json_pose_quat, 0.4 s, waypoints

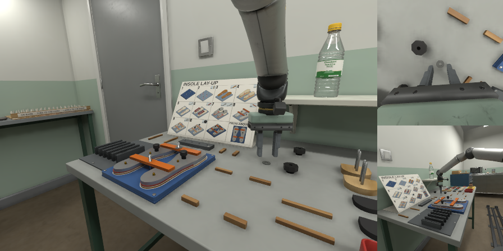R 705 -131 20, -1 0 -100, -49 87 0, 34. Base. Camera 169 -235 222, 78 58 -22, 59 -81 -3
{"arm": {"position": [0.705, -0.131, 0.020], "rotation": [0.003, 0.255, -0.967, 0.000], "gripper": 0.034}, "base": [0.000, 0.000, 0.000]}

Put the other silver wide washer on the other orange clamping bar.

{"arm": {"position": [0.706, -0.131, -0.005]}}
